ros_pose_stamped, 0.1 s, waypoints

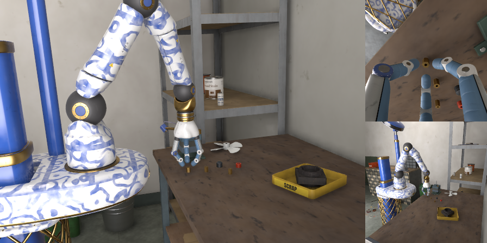R 375 90 40, 0 0 -100, 95 32 0, 27, tips 0 -22 146, 19 10 146, -18 11 147. Base. Camera 117 -959 420, 22 95 -21, 97 -24 -5
pose: {position: {x: 0.3748, y: 0.0897, z: 0.0401}, orientation: {x: 0.582, y: 0.813, z: -0.002, w: 0.002}}
gripper: {position: 0.0266}
thumb: {thumb_x: 0.0000, thumb_y: -0.0216, thumb_z: 0.1461}
index: {index_x: 0.0186, index_y: 0.0103, index_z: 0.1463}
middle: {middle_x: -0.0183, middle_y: 0.0105, middle_z: 0.1467}
base: {forward: 0.0000, left: 0.0000, turn_left: 0.000}

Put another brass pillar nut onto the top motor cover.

pose: {position: {x: 0.3755, y: 0.0888, z: 0.0229}, orientation: {x: 0.589, y: 0.808, z: -0.003, w: 0.003}}
gripper: {position: 0.0261}
thumb: {thumb_x: 0.0000, thumb_y: -0.0214, thumb_z: 0.1461}
index: {index_x: 0.0187, index_y: 0.0104, index_z: 0.1464}
middle: {middle_x: -0.0183, middle_y: 0.0104, middle_z: 0.1467}
base: {forward: -0.0004, left: 0.0003, turn_left: 0.000}
